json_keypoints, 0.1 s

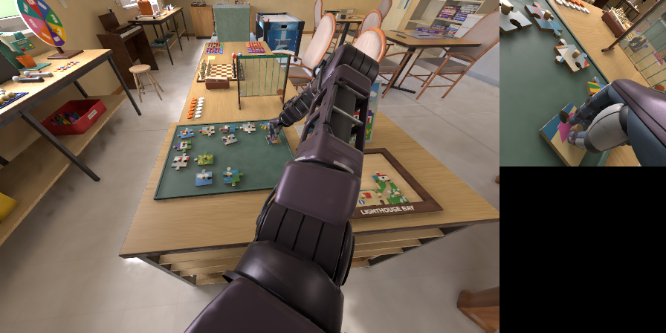R 303 -663 30, 0 0 -100, 82 -58 0, 6, tips 13 28 105, 20 46 106, 5 48 106, -9 34 55, -18 33 50. Base. Head -60 48. Camera 89 -72 509, 34 -58 -74, -87 -50 0
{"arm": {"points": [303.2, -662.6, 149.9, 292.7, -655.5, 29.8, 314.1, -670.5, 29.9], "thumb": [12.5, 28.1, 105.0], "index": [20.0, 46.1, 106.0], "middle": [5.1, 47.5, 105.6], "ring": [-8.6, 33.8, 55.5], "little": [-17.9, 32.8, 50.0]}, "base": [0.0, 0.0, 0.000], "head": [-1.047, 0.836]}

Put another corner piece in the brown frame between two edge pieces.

{"arm": {"points": [303.7, -662.4, 149.0, 295.6, -656.9, 29.0, 312.0, -668.5, 29.1], "thumb": [13.5, 34.1, 103.0], "index": [20.0, 43.7, 105.2], "middle": [5.1, 47.4, 105.3], "ring": [-8.6, 33.8, 53.5], "little": [-17.9, 32.8, 49.0]}, "base": [0.1, -0.1, 0.000]}
